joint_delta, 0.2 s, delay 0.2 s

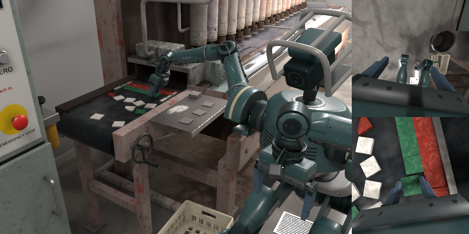R joints 53 140 -85 78 -65 53 16, 7 -803 823, 9 -41 -91, -97 -23 0, 47. L joints 129 36 -100 102 -57 97 -115, 395 132 930, 0 0 -100, 0 -100 0, 110. Torso joints 154. Base. Camera 955 395 1433, -61 -66 -44, -73 68 -2

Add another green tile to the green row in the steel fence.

R508481492474504500488515
